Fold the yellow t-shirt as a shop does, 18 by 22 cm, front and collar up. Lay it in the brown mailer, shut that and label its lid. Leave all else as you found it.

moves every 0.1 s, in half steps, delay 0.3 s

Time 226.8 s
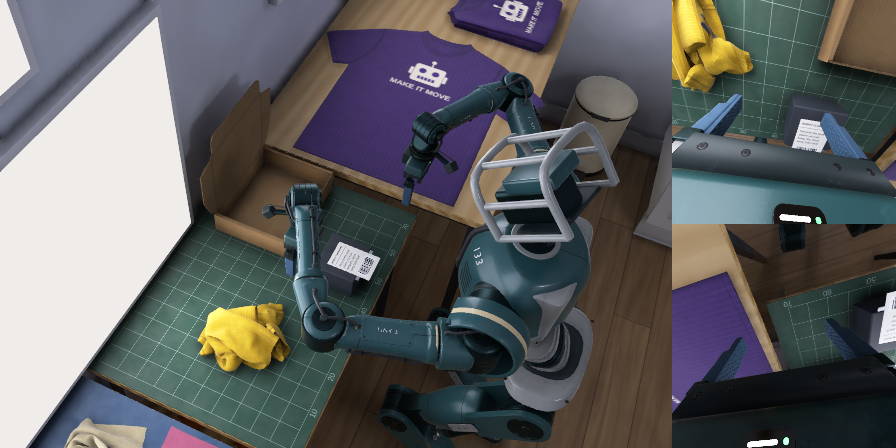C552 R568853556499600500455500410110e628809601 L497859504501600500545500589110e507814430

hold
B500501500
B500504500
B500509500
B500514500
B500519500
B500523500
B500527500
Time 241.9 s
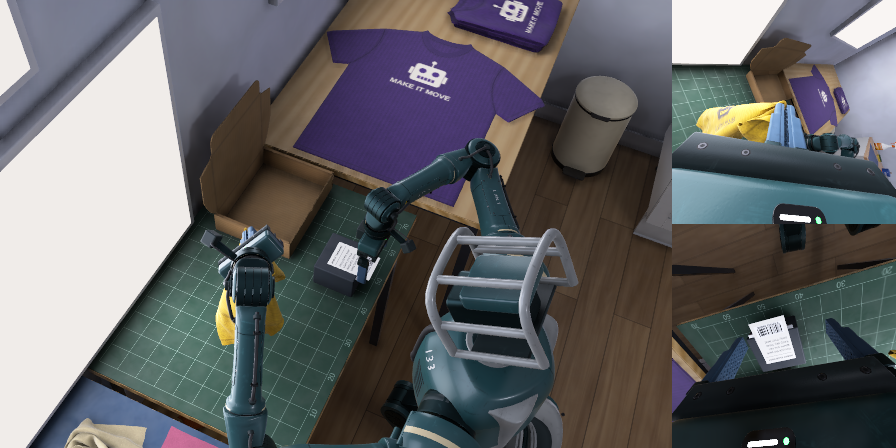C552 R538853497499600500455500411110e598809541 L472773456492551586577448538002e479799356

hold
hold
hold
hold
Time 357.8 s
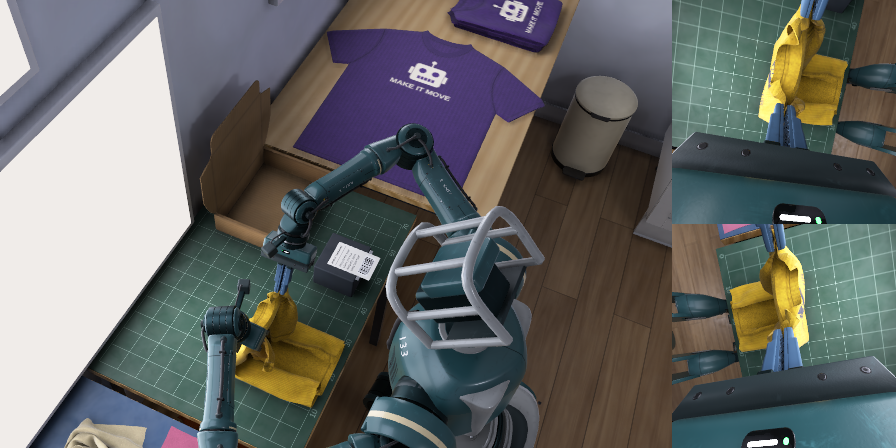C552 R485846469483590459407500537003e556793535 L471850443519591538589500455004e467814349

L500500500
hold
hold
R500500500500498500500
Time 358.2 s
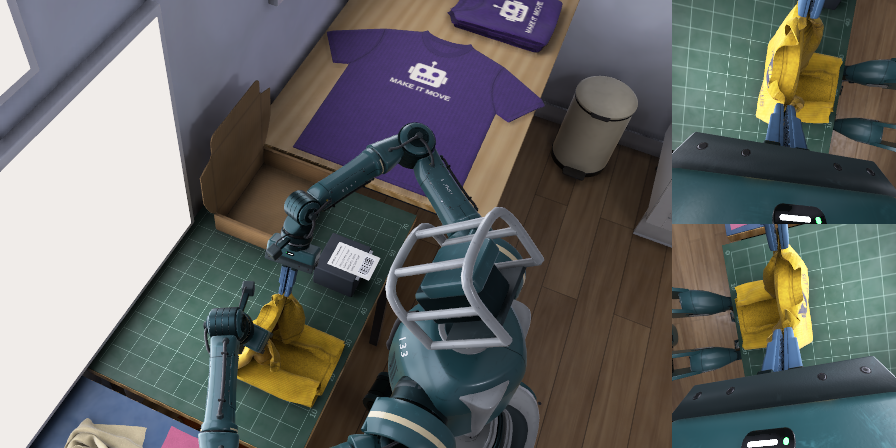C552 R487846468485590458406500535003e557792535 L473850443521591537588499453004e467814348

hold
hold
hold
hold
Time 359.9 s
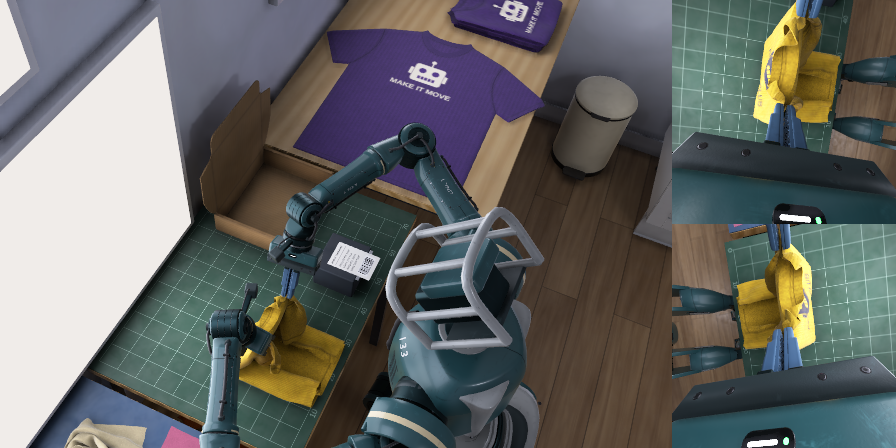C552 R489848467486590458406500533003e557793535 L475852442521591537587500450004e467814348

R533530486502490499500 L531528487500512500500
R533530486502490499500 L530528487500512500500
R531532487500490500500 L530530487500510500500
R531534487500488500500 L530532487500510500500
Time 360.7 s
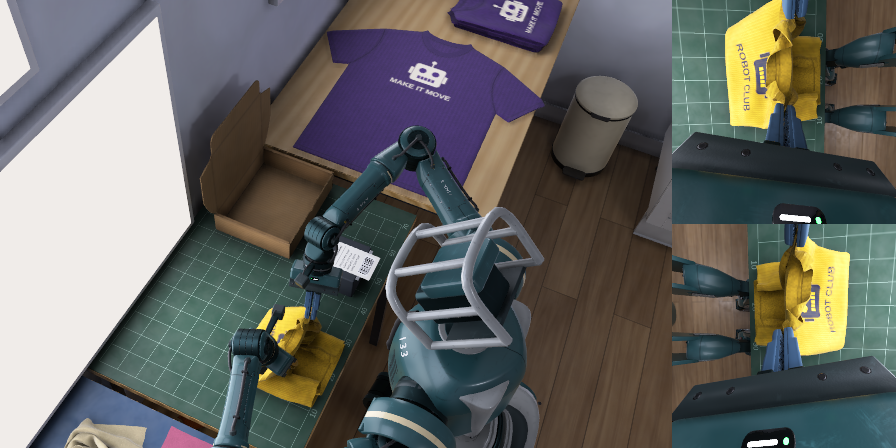C552 R503861462492591458402500519003e559797537 L488864436526590533579500438004e469820343

R528536488500488500500e496512500 L525534487500512500500
R528538488499488498500 L526536489498510501500
R528538488500490500500 L524536490500510500500
R526538489500490500500 L522536491500510500500
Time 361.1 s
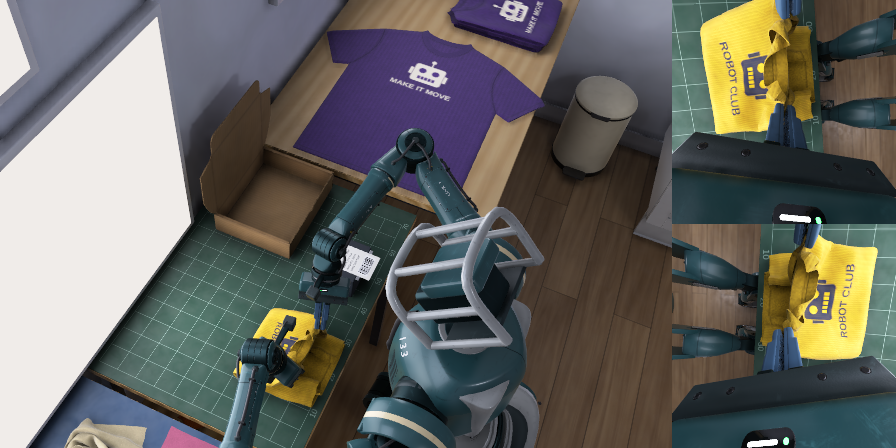C552 R508869459495591458401500512003e558800538 L493871434529590531574500432004e469822342

R526540489500490500500 L523538488500510500500
R522538491500490500500 L522536491500510500500
R521530492500492500500 L517528494500506500500
R514520493500494500500 L511520495500504500500
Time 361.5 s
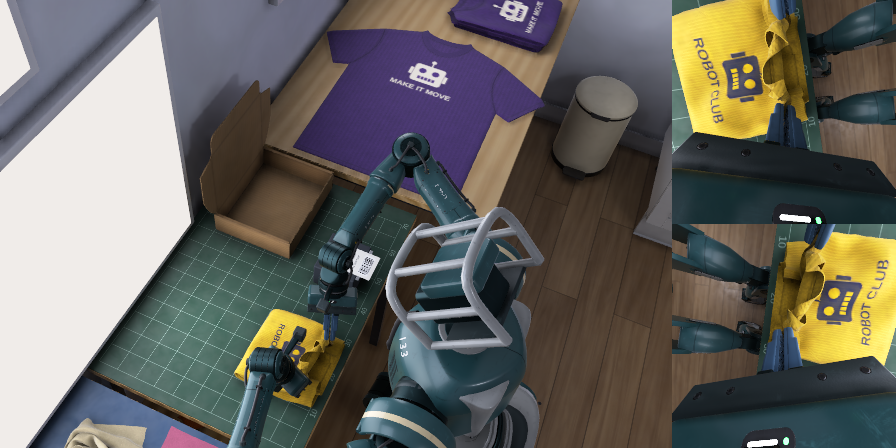C552 R514877457498591458400500504003e557803538 L498878432531591529569500427004e470826341

R507510496 L505510497
L502504499500502500500
hold
hold
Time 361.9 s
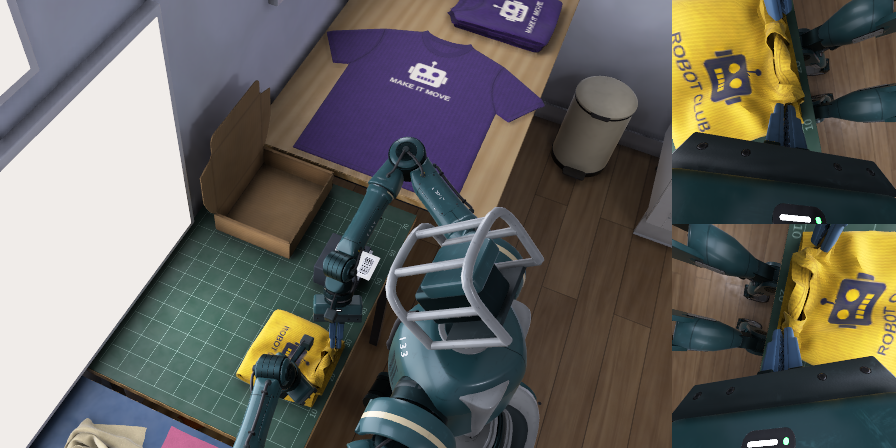C552 R517882455500591458400500499003e556807538 L501884430532591528565500424004e471829341

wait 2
R503504501 L503502496
R506506499 L508506494
R510506497 L510508493
R510506497 L508506494500500500509
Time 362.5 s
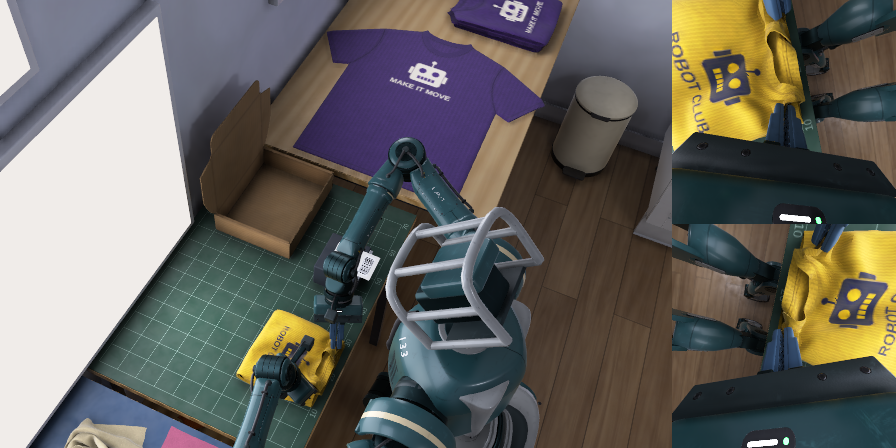C552 R517883455500591458400500499003e556807538 L502884430532591528565500424004e471829341

R511504499 L507504492
R511502499500500500510 L507502492500500500510
R511500499 L507500492500500500508
R509500500500498500515 L507500492500500500509
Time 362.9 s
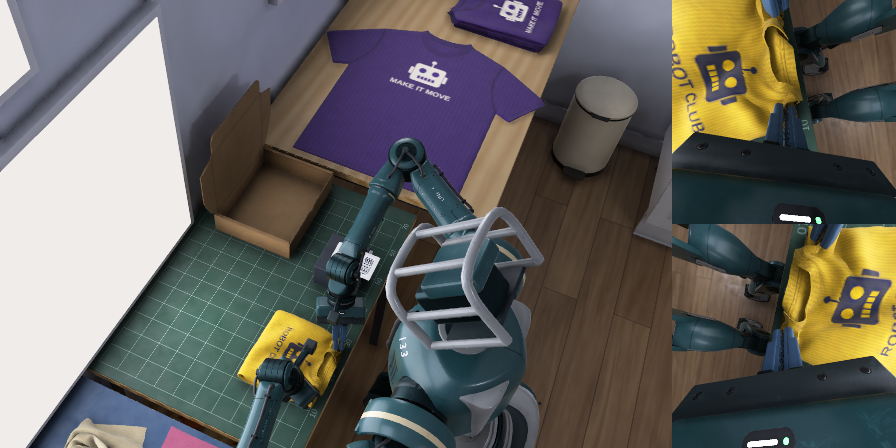C552 R519884455500591458400500499003e556808538 L503885429532591528565500424004e471830340

R509500500 L507500492
R512500501500500500505 L507502492500500500512
R512500501 L507500492
R511500499e503492501 L507500492
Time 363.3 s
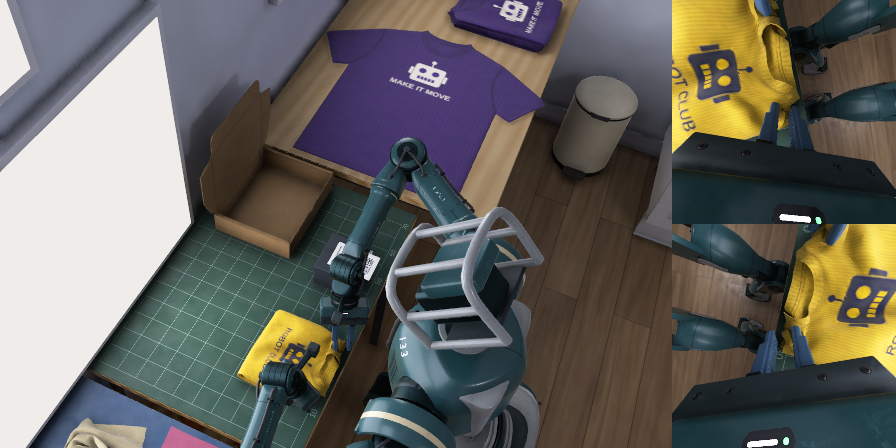C552 R521884455500591458400500499022e557808538 L505885427532591528565500424019e472830338

R511500499 L507500492
R511500499 L509502491
R512502501 L509502491
R511502499500500500504 L507502492500500500503
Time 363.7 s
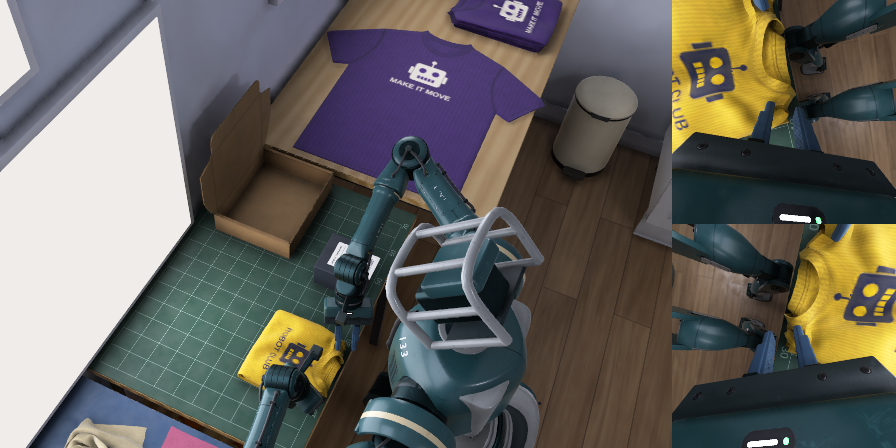C552 R524884455500591458400500499027e558807539 L506885426532591528565500424027e473830337

R511500499 L507500492
R512500501 L507500492
R510498502 L504498491
R508496503 L501494493
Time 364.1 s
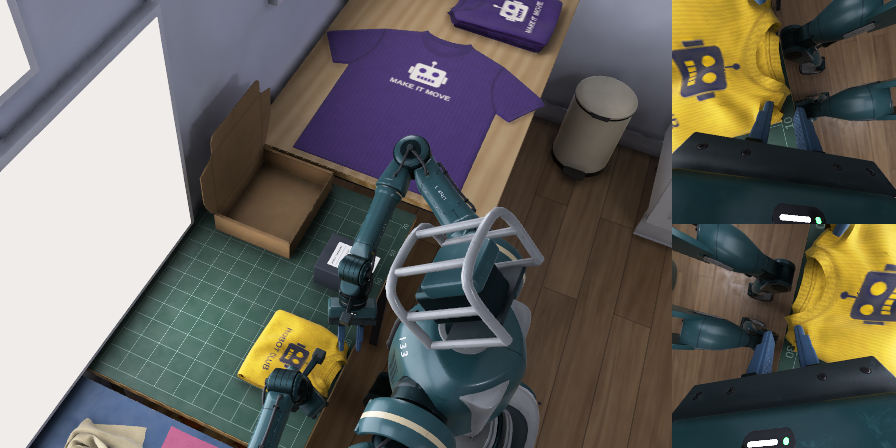C552 R526884455500591458400500499031e559807539 L508886424532591528565500424030e473830335

R506486504 L499484494
R507474505 L499474494500500500503
R505464506 L500466491
R504460507499500498503 L500460491e501474493
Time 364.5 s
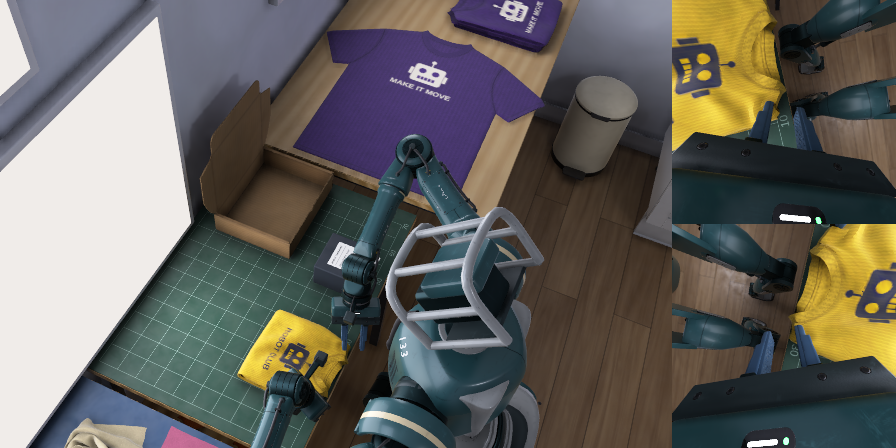C552 R528884455500591458400500499031e560807540 L509885422532591528565500424030e474829334

R504462507 L498460492
R504464507502502499504 L496466491497498499500
R499468512504510500500 L493470490495490503500
R494472514508516498504 L491474491494484505504
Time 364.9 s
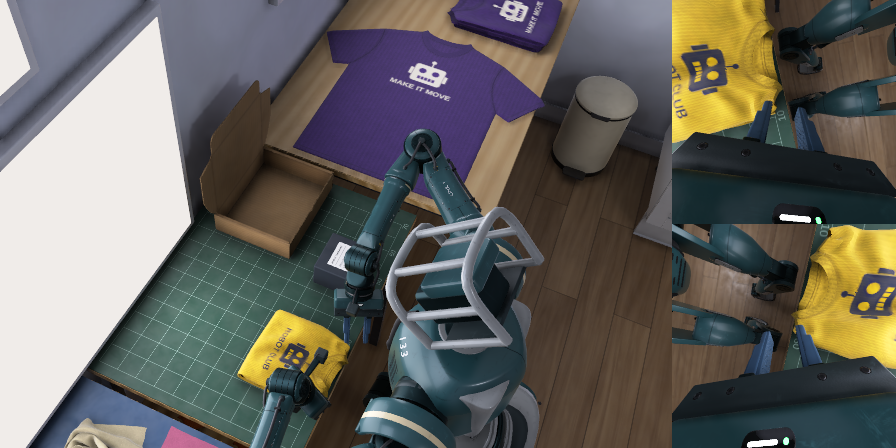C552 R529876457501591458400500499034e564803541 L509877420532591528565501424033e474826332

R486472521510520497500 L487476491492482506500
R479474524510520497503 L485478492491480504500
R470476529510518497500e504472496 L480478492492480506500
R462476532511518499504 L479480490492480506503
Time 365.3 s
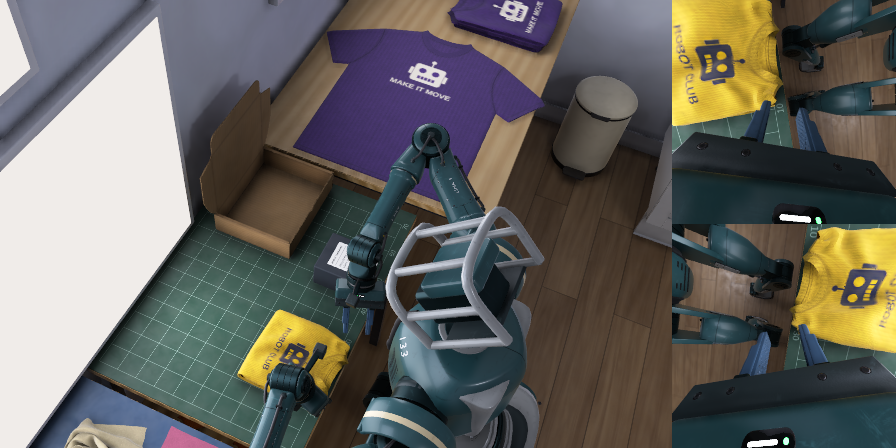C552 R529870459498592461400501507041e568799542 L507871418527592527571500430037e475822330

R458476537511520499500 L477480489492482506500
R453476539510520497503 L475480490491482504500
R448476544510520497500 L471482492492480506500
R444478544511518499504 L470484490492480506504
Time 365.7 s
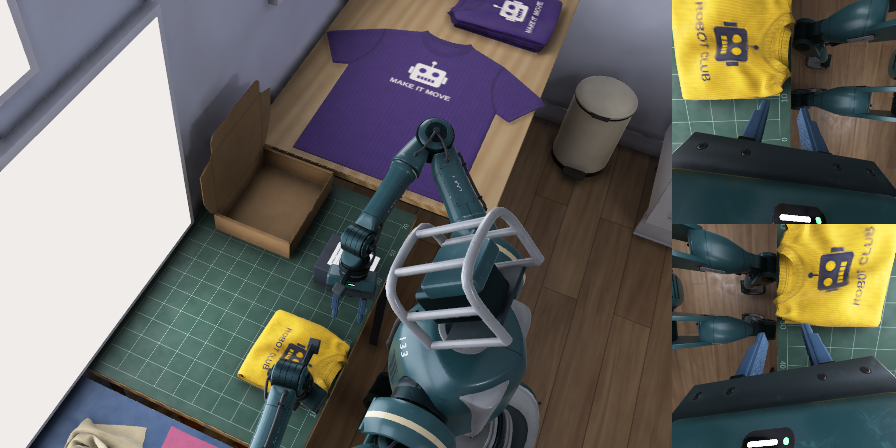C552 R522864465494595469402501521048e569794541 L503867416520595525580499441040e475819330

R441478547513518498500 L470486488492480506500
R441480547510518497500e481480485 L470486490494482505500
R462488530506512499500e488486490 L479492495495488503500
R486496512
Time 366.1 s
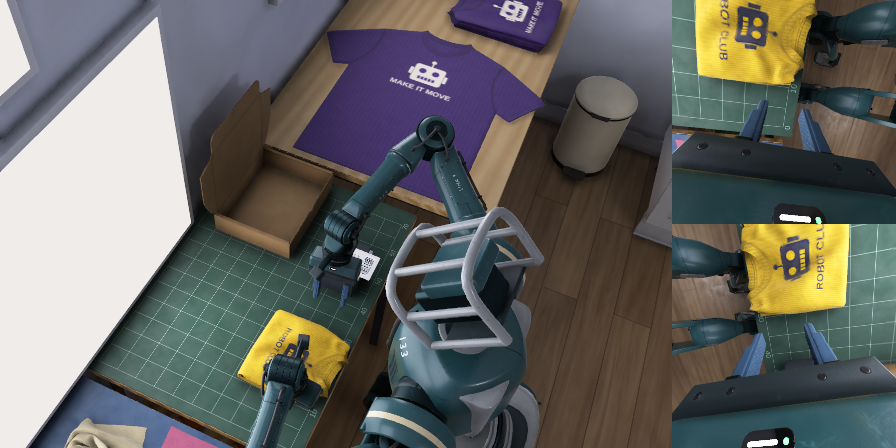C552 R511859474492597476406501535055e568791540 L497863414512597521588499453044e475816329

hold
hold
hold
L500500500
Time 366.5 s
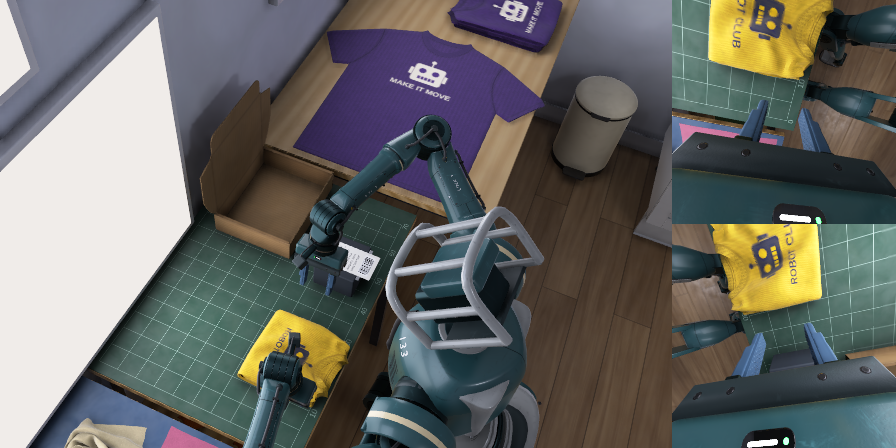C552 R504857480492598481409500541055e565789538 L494862413509598519591499459044e475814329

R495502498 L502500504
R485504492497500499500 L505502506503500501500
R470508486496500500497 L512506514505500502500
R457512481494502501500 L519508520509500500500
R451518478491502500496 L522512527508502498500
R446522473489500501500 L527514531511502499500
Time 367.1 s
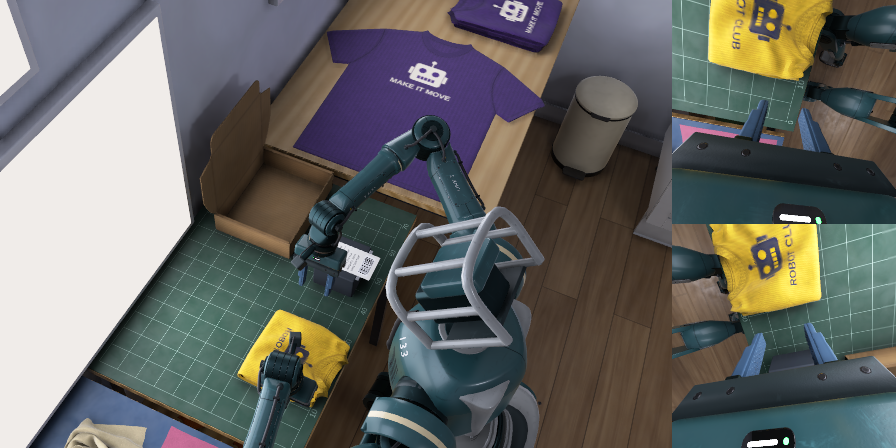C552 R503857479492598480409501541055e564789538 L494862414509598519591500459044e475815330

R445524471489500501500 L529518535511500499500
R447526471489500501500 L529522535511500499500e487512524
R453528472489500501497 L527522536511500499500e487512529
R460528473488502504500e469524482 L528524538513500500500e491518527
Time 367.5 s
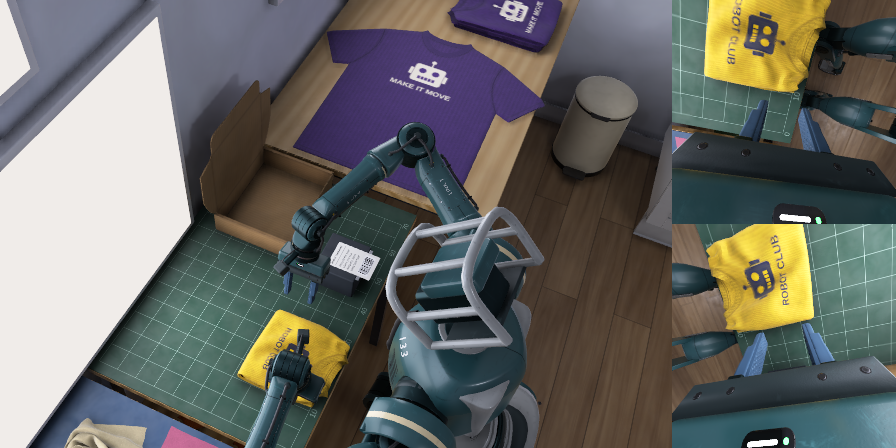C552 R493861474492596474409503541050e556793534 L498864419509596525591502458044e473817333

R463530471490502503500 L528526538512500501500
R466530472492500502500 L528526538509500500500
R471536474 L528530538
R472538476 L526536538
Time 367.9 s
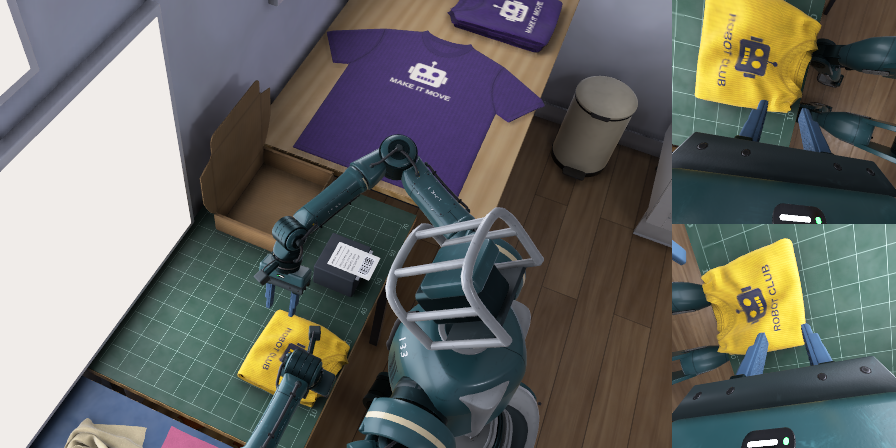C552 R483866468491594466409506541047e547798530 L505869427509594533591505459044e470820339

R477540476 L526538538
R480538479 L526538534
R485532483 L521532530
R489524487 L515524521
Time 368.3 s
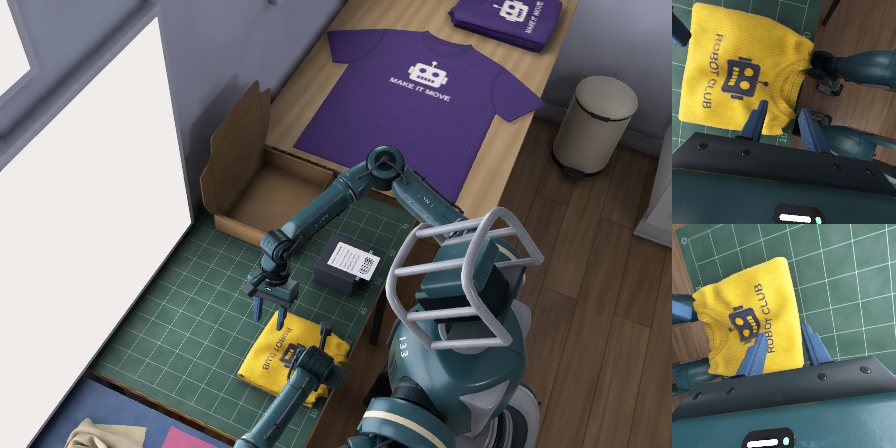C552 R477874462491592463409507541047e540804526 L510876435509593537591507459044e468825349

R496516493 L509514513
hold
hold
hold
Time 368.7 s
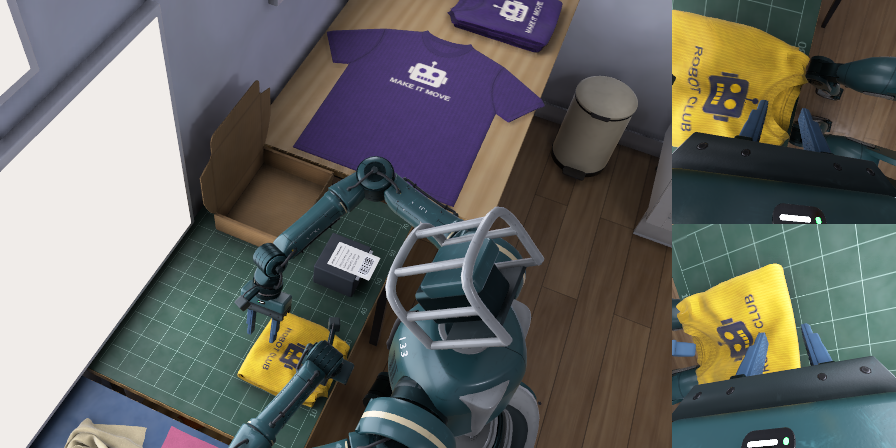C552 R473880459491592463409507541047e536808522 L515882441510593537591507459044e467831359

R500506500 L500506500
R500514500 L500514500
R500522500 L500522500
R500526500 L500524500
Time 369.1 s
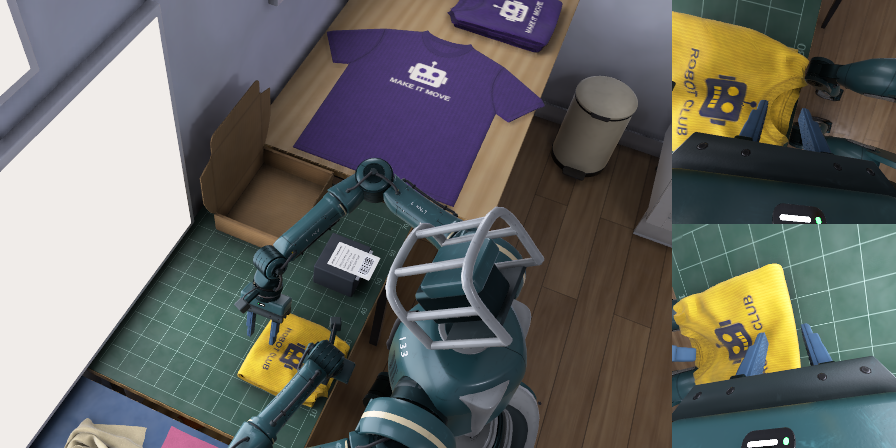C552 R473881458490592463409507541047e536808522 L515883442509592537591507459044e467832360

R500528500 L499524498
R500528500 L499524498
R502524499 L500522500
R500518500 L500518500
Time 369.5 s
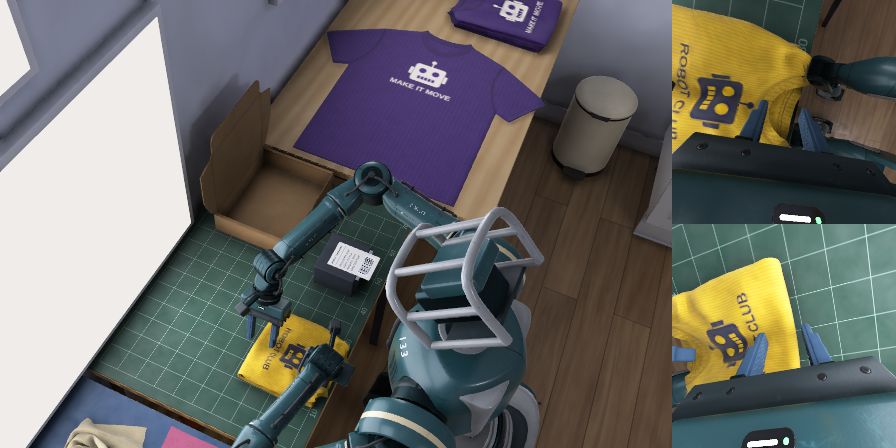C552 R473886458490592463409507541047e535811521 L515888442510592537591507459044e468834359

R500510500 L500510500
hold
hold
R502502499500500500493 L498502501500500500495
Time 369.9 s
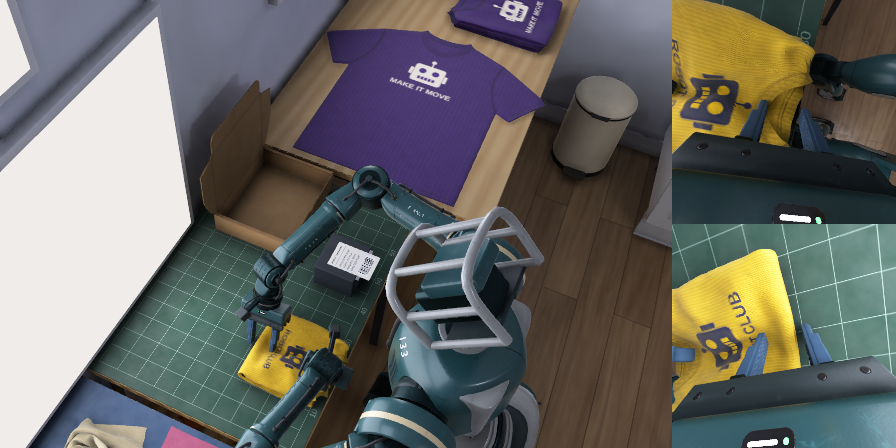C552 R473890458490592463409507541047e535813521 L515892442510592537591507459044e468837359

R504502498500500500487 L496502502500500500489
R505504497499500498500 L495502503
R504504500498500496491 L496502502499500503492
R504504500497500495500 L496502502501500506500
R504504500496500493491 L498504501504502507494
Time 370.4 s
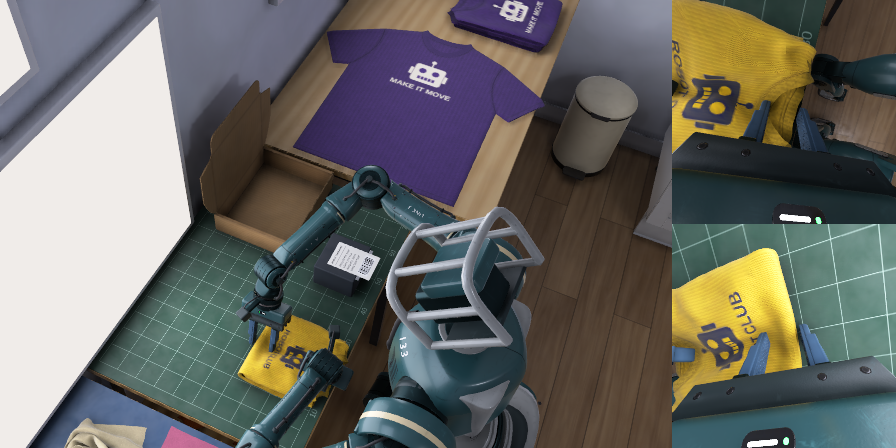C552 R473890458491592463409507541038e535813521 L515892442509592538591508459034e468837359

R504504498497500490500 L496504502504500507500
R504504498497500490494 L496504502504500507495
R505504497 L495504503501500506500
R505504497497500495493 L496502500500500504493e497494504
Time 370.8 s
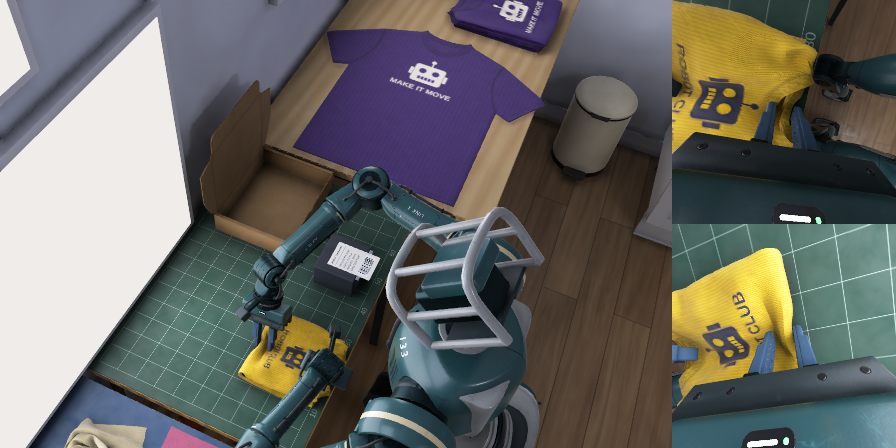C552 R475890458494592461409512541022e535815521 L514892442505592539590512459021e468837359

R507504496 L494502501
R506504499499500498496 L494502501501500502496
R506504499 L495502503500500500500
R506504499 L496502502
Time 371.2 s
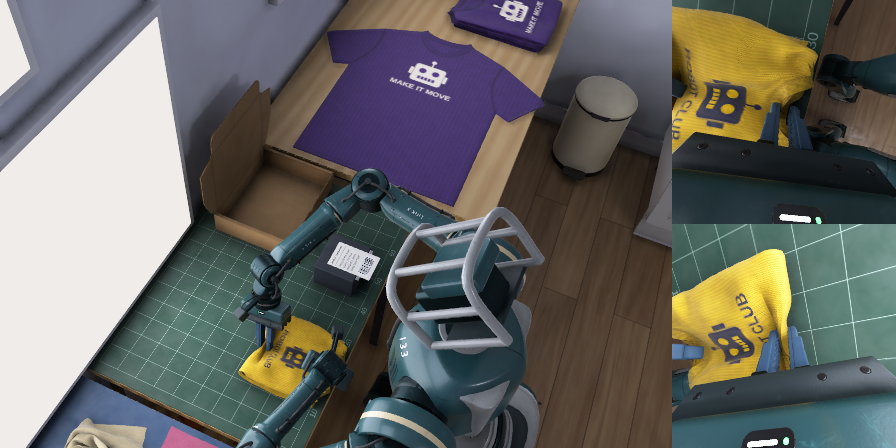C552 R475890457499591459410517540012e534816520 L513892443501591540590517459011e468837360

hold
hold
L497502499500500500496
R502502499
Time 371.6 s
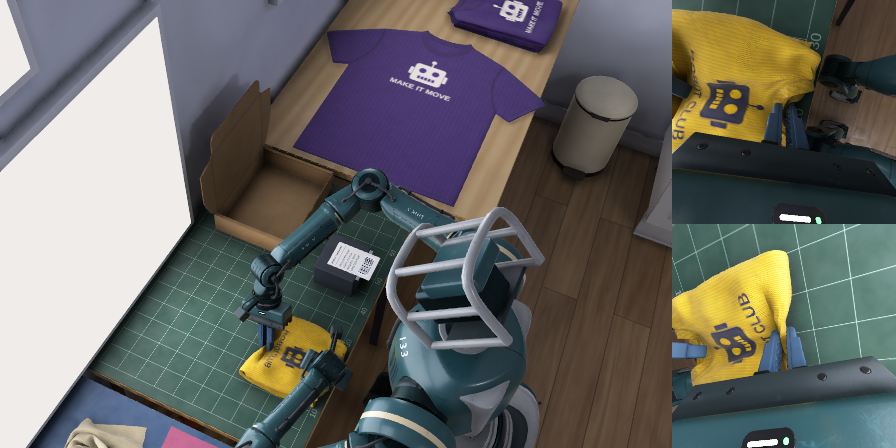C552 R476890457499591459410517540009e535816521 L512891443501591541590517459007e468836360

L498504501
hold
hold
hold
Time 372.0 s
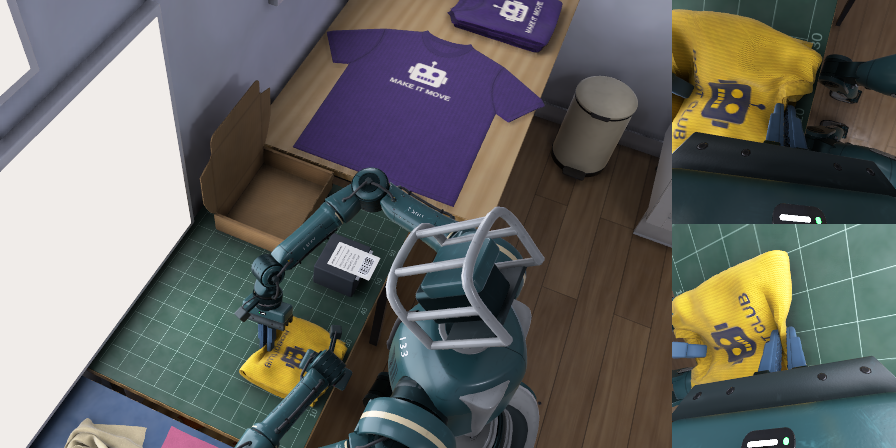C552 R476890457499591459410517540009e535816521 L512891443501591541590517459003e468836359

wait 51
R502498499 L500496500
R502490499 L500490500
R501482502 L500482500
R498476501 L500476500
R498474501 L500474500
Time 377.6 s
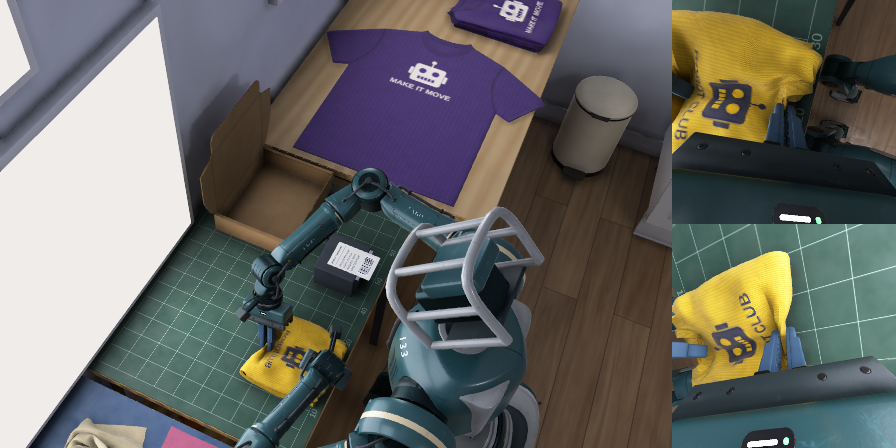C552 R476890457499591459410518540008e535815521 L512891443501591541590517459003e468836359

R498474501 L500474500
R498474501e499478498 L499474503
R497474499e503478501 L500474500
R497478499 L500478500
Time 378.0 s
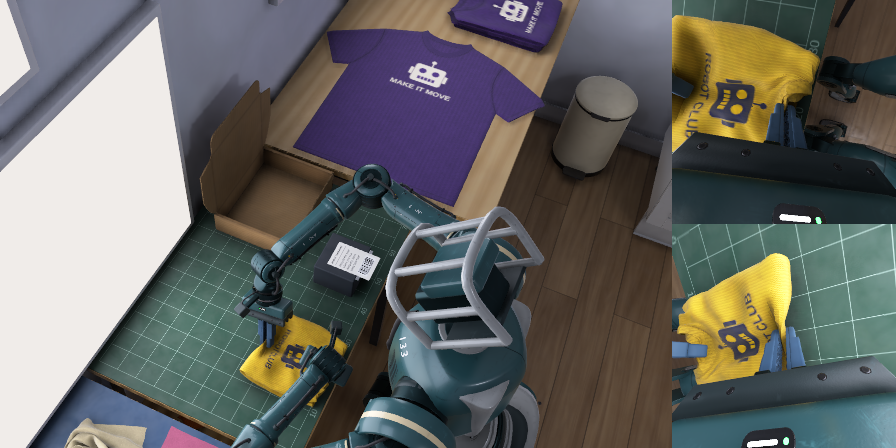C552 R476885457499591459410518540008e535813521 L512886443501591541590517459003e467834360

R498484501 L500484500
hold
L500498500
R500500500
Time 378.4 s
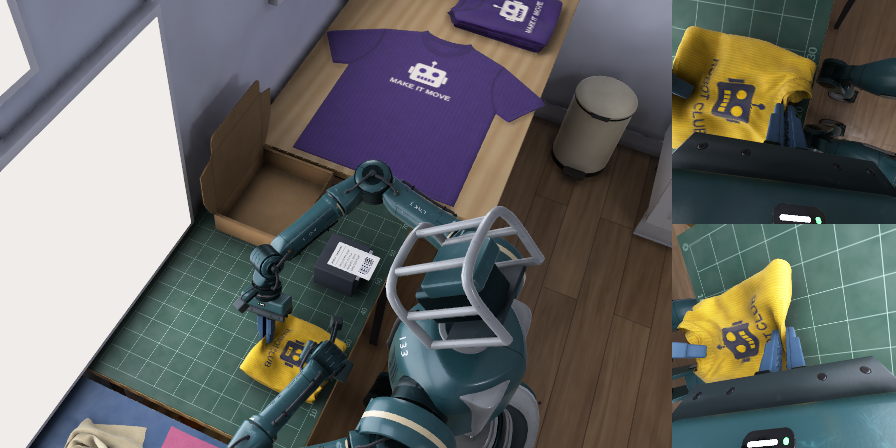C552 R476880457499591459410518540008e535809521 L512881443501591541590517459003e467830360

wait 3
L500508500496498502500
L498516501492498502500
L498524501487498502500
L498526501487498502500
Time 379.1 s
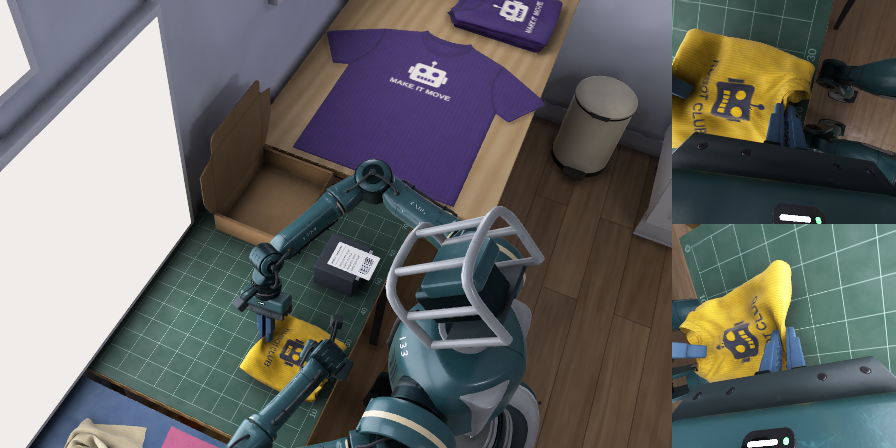C552 R476879457499591459410518540008e535809521 L512880443501591541590517459003e466830360

L497528504487498504500
L496528502487498504500
L496526502487498502500
L498520501489498501510
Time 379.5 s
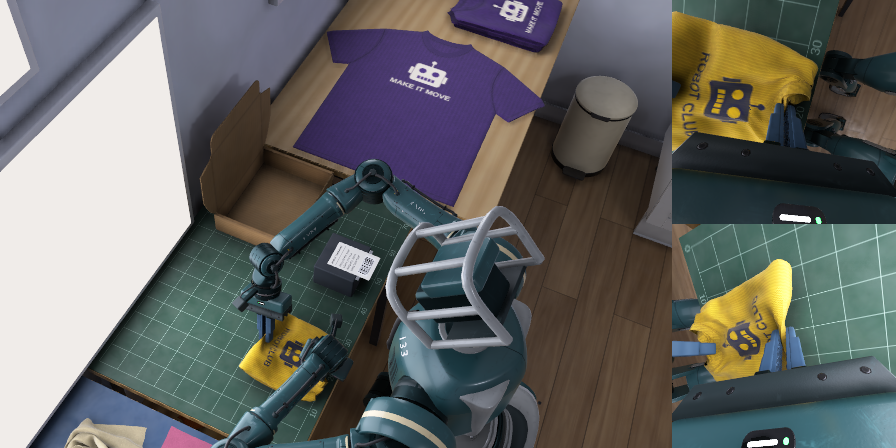C552 R476879457499591459410518540007e535809521 L511885444499594533590515459003e466831365

L502512499
L504504498498500501518
L505498497
L505496497498500501517
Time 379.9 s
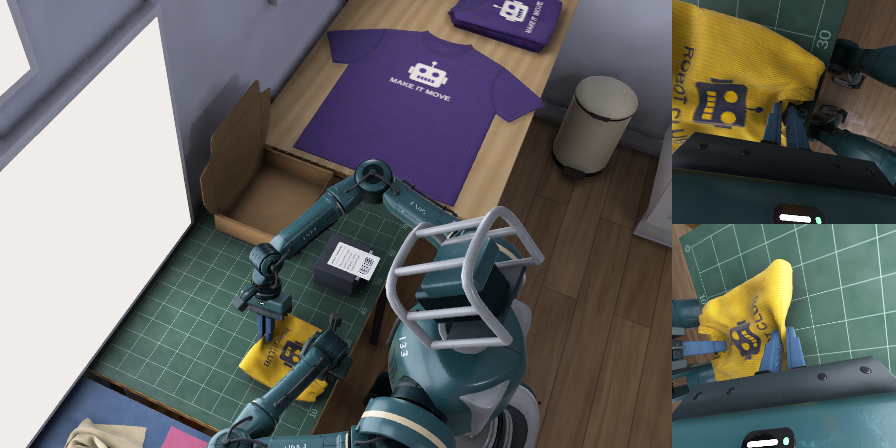C552 R476879457500591459410518540007e535809521 L511890444497597525590514459012e467833370

L504494498494498501500
L503490501491498500518
L499486503489498501500
L499484503487500500516
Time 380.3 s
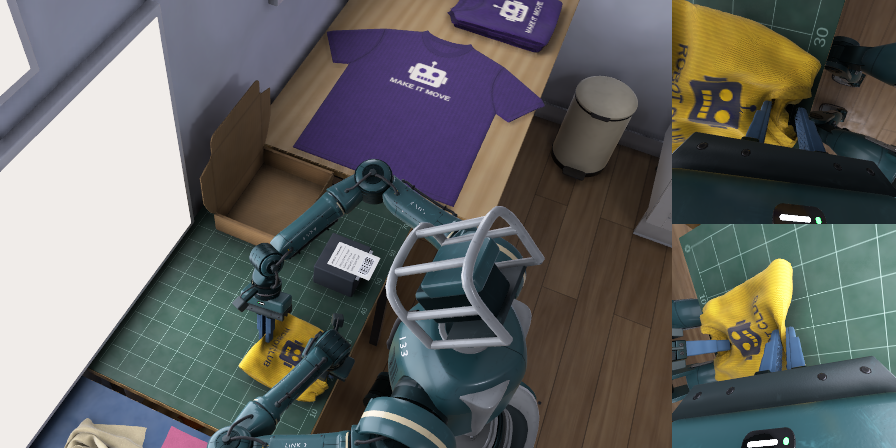C552 R476879457499591459410518540007e535809521 L512890443496597523590513459039e467833371

L498482501485498501500
L498484501485498501505
L500488500487498502500
L501490502492500502500
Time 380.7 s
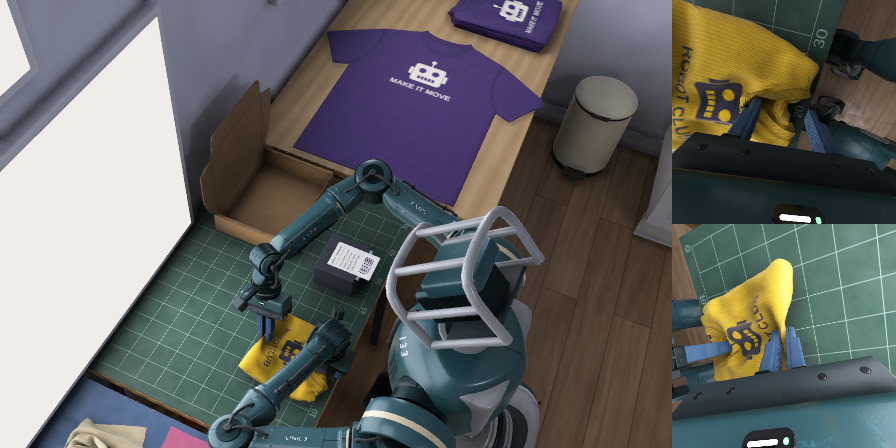C552 R476879457499591459410518540007e535809521 L512887444496599515591510459064e467830376

L500494500496500500500
hold
L500500500
hold
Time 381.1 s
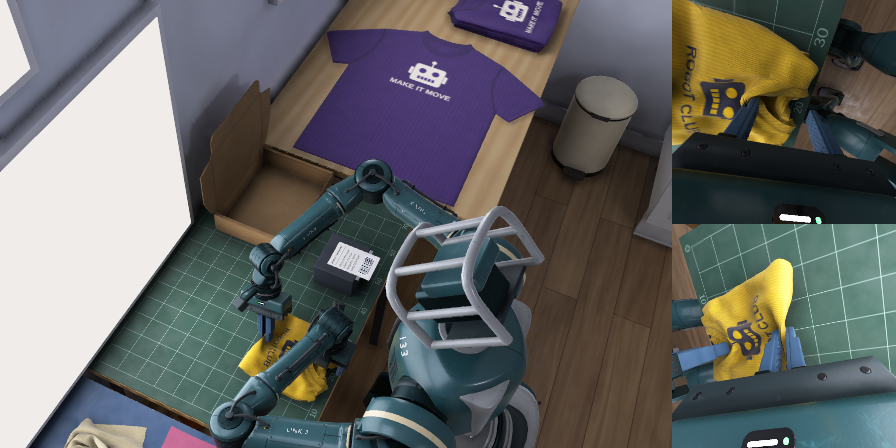C552 R476879457499591459410518540007e535809521 L512885444494600507591508459066e467828382

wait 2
L495502503498500501500
R500500500499500498500 L491506504498500501503
R500500500497500495500 L490510503498500501503
R500500500496500493500 L490514503497500499500
R500500500496500493500 L494518501e501502502
